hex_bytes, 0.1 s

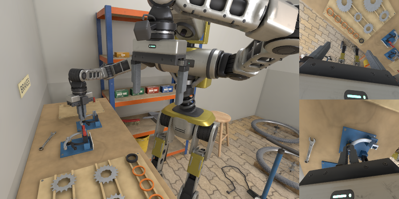R -324 368 734, 0 100 0, 59 0 81, 9. L 20 116 367, 0 100 0, -81 0 59, 110. Base. Camera 1283, 1 34 94, 100 -4 0

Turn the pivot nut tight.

8008008008007FFAB7FFF800800800800800800000800800800
